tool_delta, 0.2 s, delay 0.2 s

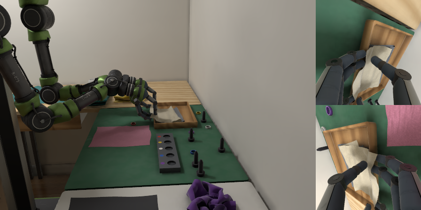R -35 460 1196, 57 82 2, -82 57 -4, 10, tips 0 -10 145, 12 23 147, -12 10 147. L -42 460 1343, 57 82 3, 80 -56 20, 10, tips 0 14 145, 12 -13 146, -12 -14 146. Base. Camera 509, -1 33 94, 100 2 0

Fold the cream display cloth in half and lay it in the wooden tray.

R500501500500500500491t500508500i500500500m500498500 L500499500500500500490t500494500i500506500m500506500 B500500500
